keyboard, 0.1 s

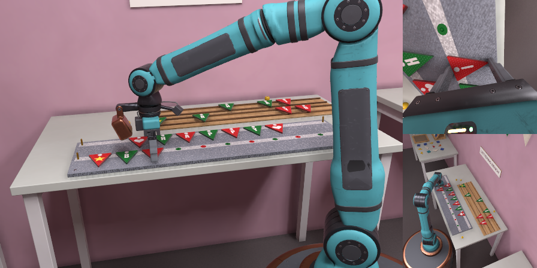R -161 473 1027, 0 100 -1, 18 -1 -98, 82. Camera 499, -1 38 93, 100 3 0

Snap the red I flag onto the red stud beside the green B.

> z11
